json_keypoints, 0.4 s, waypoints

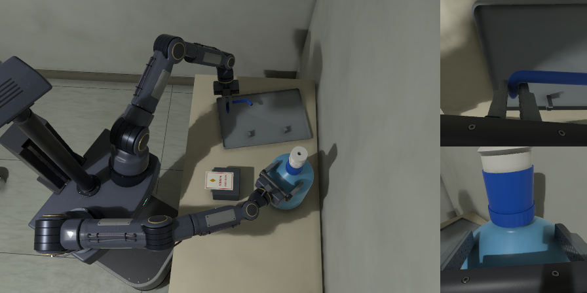R 602 402 235, 27 94 -20, 96 -28 0, 110. L 212 633 65, 29 -38 -88, 84 54 4, 14. Base. Camera 667 -158 1565, -23 36 -90, 86 51 -2
{"right": {"points": [569.1, 289.1, 259.1, 539.3, 420.1, 234.9, 664.2, 384.0, 235.5]}, "left": {"points": [177.9, 678.2, 171.1, 226.4, 642.3, 66.0, 197.8, 624.0, 64.5]}, "base": [0.0, 0.0, 0.000]}

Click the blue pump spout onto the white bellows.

{"right": {"points": [568.9, 289.1, 258.6, 539.1, 420.1, 234.1, 664.0, 384.0, 234.5]}, "left": {"points": [247.1, 615.5, 268.6, 293.5, 596.6, 159.1, 274.8, 591.9, 153.9]}, "base": [0.0, -0.1, 0.000]}
